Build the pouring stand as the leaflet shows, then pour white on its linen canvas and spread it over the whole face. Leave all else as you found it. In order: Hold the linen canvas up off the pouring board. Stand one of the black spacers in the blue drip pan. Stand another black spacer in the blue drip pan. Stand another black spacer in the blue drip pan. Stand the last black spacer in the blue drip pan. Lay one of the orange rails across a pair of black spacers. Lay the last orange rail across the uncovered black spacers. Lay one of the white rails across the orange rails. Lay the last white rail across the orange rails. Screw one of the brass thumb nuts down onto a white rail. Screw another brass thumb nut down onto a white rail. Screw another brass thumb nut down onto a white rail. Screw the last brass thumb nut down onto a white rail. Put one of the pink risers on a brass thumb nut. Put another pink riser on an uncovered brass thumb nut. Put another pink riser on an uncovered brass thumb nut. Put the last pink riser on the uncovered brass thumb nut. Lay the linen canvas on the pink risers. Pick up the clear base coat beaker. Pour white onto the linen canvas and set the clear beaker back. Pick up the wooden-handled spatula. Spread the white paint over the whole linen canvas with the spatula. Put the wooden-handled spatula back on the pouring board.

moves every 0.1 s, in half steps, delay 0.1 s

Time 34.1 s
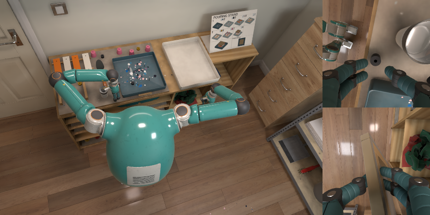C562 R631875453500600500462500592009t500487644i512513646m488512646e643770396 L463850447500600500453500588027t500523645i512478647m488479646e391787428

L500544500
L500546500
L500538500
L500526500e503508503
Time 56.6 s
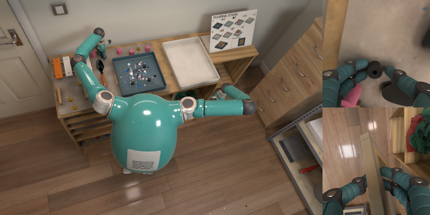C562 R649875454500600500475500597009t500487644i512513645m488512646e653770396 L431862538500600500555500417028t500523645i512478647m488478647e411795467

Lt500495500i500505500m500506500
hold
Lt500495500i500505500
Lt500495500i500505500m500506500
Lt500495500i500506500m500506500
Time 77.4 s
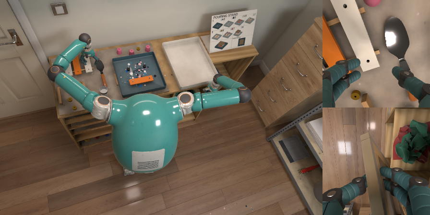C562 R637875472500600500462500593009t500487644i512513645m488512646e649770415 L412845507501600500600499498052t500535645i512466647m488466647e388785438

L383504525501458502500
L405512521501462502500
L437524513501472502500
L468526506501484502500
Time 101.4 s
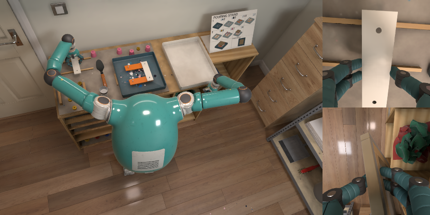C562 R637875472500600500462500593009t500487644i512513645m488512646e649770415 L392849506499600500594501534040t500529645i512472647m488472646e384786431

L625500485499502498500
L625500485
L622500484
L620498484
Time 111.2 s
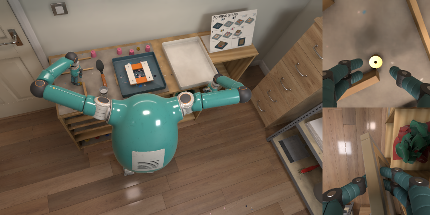C562 R637875472500600500462500593009t500487644i512513645m488512646e649770415 L399854475500600500524500597043t500531645i512470647m488470646e376776407

L500516500t500496500
L502528499
L502538499t500492498i500507498m500506498
L500536500t500498500i500502500m500501500
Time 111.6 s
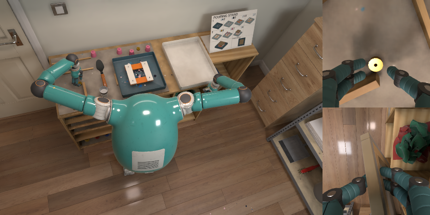C562 R637875472500600500462500593009t500487644i512513645m488512646e649770415 L399859475500600500524501597034t500526645i512475647m488475646e376778408

L500526500t500495499i500505499m500504499
L500514500t500503501i500498501m500498501
hold
L500502500i500497501
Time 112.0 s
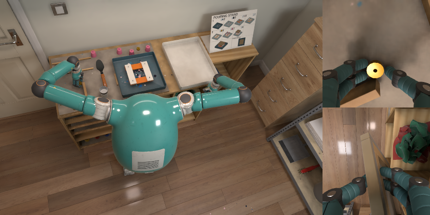C562 R637875472500600500462500593009t500487644i512513645m488512646e649770415 L399863475500600500524500597028t500523644i512478646m488477646e376780409

Lt500504502i500496501
Lt500499501i500502501m500503501
Lt500497501i500504501
Lt500496500m500505500
Lt500495500i500506500m500506500
Lt500495500i500507500m500506500
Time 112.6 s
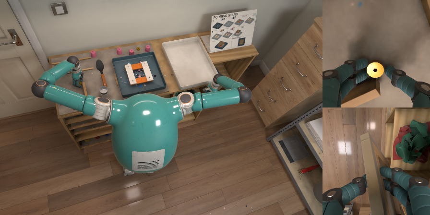C562 R637875472500600500462500593009t500487644i512513645m488512646e649770415 L399863475500600500524500597026t500522646i512478647m488479647e376780409

Lt500495500i500507499m500505500
Lt500500499i500507499m500501500
Lt500500499i500508499
Lt500493498i500507498m500506498
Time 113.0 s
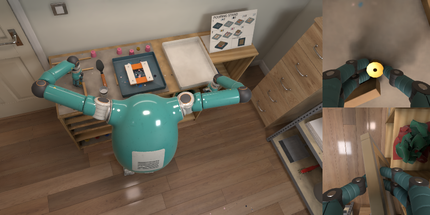C562 R637875472500600500462500593009t500487644i512513645m488512646e649770415 L399862475499600500524501597021t500519646i512480648m488482647e376780409

L501504502502500499500t500486495i500511496m500511496
L501502502t500481493i500514495m500514495
L501480502502498499500i500515495
L504454505502492499500i500515495
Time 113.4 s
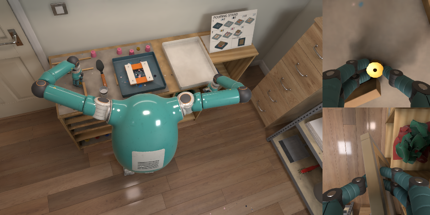C562 R637875472500600500462500593009t500487644i512513645m488512646e649770415 L399863475499600500524500597018t500518645i512481647m488484647e376780409

L518424514500478500500
L541414523500464500500
L572436543500442500500e512504555
L597470558500424500500e522522586
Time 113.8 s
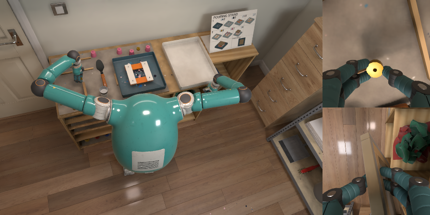C562 R637875472500600500462500593009t500487644i512513645m488512646e649770415 L404849478500600500508500600018t500517645i512481647m488484647e376777409

Re499502498 L608492566500418500500e535530604
L613500566500418500500e545532607
L614496568501420502500e554524604
L612504564500420500500
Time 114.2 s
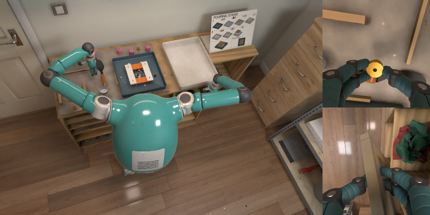C562 R637875472500600500462500593009t500487644i512513645m488512645e649770415 L426845491500600500453500588018t500517645i512481647m488484647e383782430

L611502567502420499500
L610500565502420499500
L613502566500418500500
L610500565500420500500
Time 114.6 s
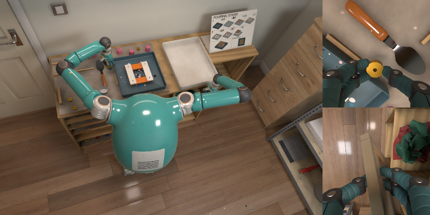C562 R637875472500600500462500593009t500487644i512513645m488512645e649770415 L450845505500600500412500548018t500517645i512481647m488484647e399787451

L608500564503422501500
L599502559503426501500
L574510543502438499500
L544516526502450499500
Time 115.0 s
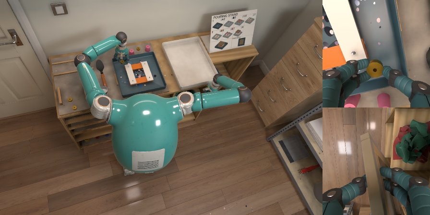C562 R637875472500600500462500593009t500487644i512513645m488512645e649770415 L473845519499600500400499493018t500517645i512481647m488484647e421789466

L517512511502472499500
hold
hold
L505500485
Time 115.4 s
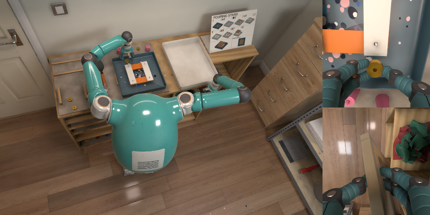C562 R637875472500600500462500593009t500487644i512513645m488512645e649770415 L478848522500600500405500470018t500517645i512481647m488484647e427791468

L510502470
L510504460
L510504460
L508506471
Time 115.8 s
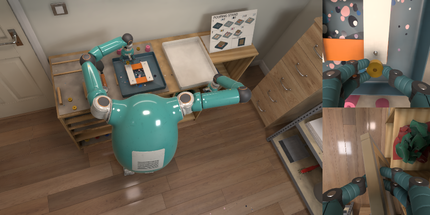C562 R637875472500600500462500593009t500487644i512513645m488512645e649770415 L480848517500600501405500470018t500517645i512481647m488484647e424791467

L505508485
L502512495
L500514500
L500510500
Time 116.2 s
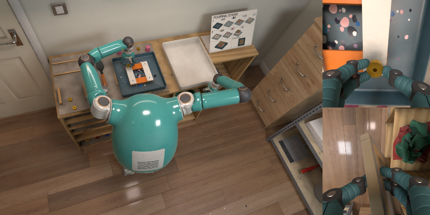C562 R637875472500600500462500593009t500487644i512513645m488512645e649770415 L481850513500600500405500470018t500517645i512481647m488484647e423792466

hold
hold
L500504500500506500500
L500508500500518500500
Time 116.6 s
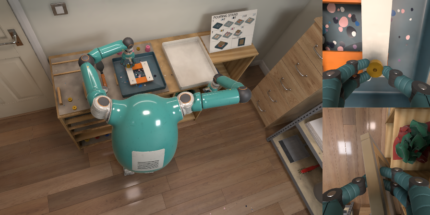C562 R637875472500600500462500593009t500487644i512513645m488512645e649770415 L481851513500600500405500470018t500517645i512481647m488484647e423793466

L500506500500538500500e503494501
L500502500498560501500
L501502502498584501500
L501502502500602500500
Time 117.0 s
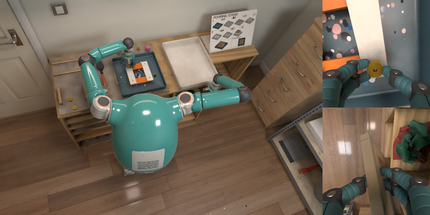C562 R637875472500600500462500593009t500487644i512513645m488512645e649769415 L481852513500600500400500496018t500518645i512481647m488484647e423792466

L502502499500612500500
L502502499500614500500
L502502499498612501500
L502502499498614501500
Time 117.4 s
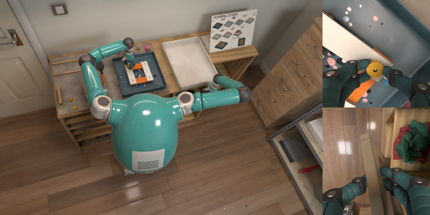C562 R637875472500600500462500593009t500487644i512513645m488512645e649770415 L482852513500600500427500568018t500518645i512481647m488484647e423792467

L502502499500614500500
L502502499500614500500
L499502498500612500500
L499502498500614500500
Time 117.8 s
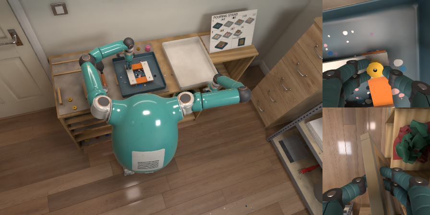C562 R637875472500600500462500593009t500487644i512513645m488512645e649770415 L482852513500600500501500600018t500518645i512481647m488484647e424792467

L499502498500614500500
L499502498500612500500
L499502498498614501500
L499502498498614501500
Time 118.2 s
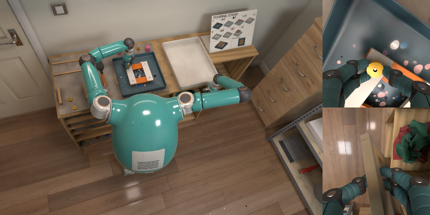C562 R637875472500600500462500593009t500487644i512513645m488512645e649770415 L483852513500600500574500567018t500518645i512481647m488484647e424792467

L499502498499614498500
L497502499499614498500
L497502499499614498500
L497502499500612500500
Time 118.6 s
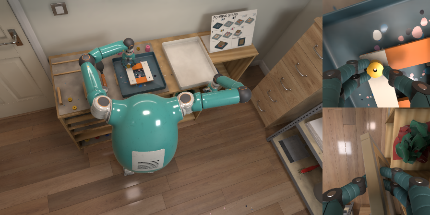C562 R637875472500600500462500593009t500487644i512513645m488512645e649770415 L482852512500600500599500489018t500518645i512481647m488484647e423792467

L497502499500614500500
L498502501500614500500
L498502501498612501500
L498502501497614499500
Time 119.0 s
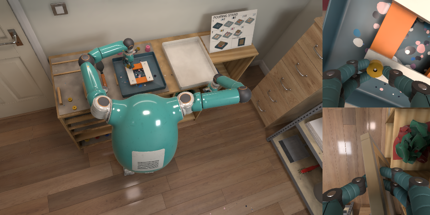C562 R637875472500600500462500593009t500487644i512513645m488512645e649770415 L482852512499600501559501419018t500518645i512481647m488484647e423791466

L498502501497614499500
L498502501499614498500
L498502501500614500500
L499502503500606500500
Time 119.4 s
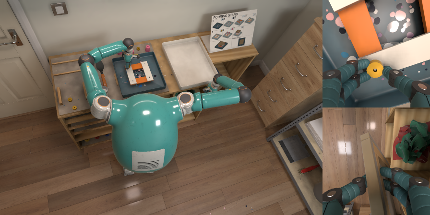C562 R637875472500600500462500593009t500487644i512513645m488512645e649770415 L482852512500600500480500402018t500518645i512481647m488484647e423791466

L500502500498566501500
L500502500498526501500
hold
L500502500500500500500
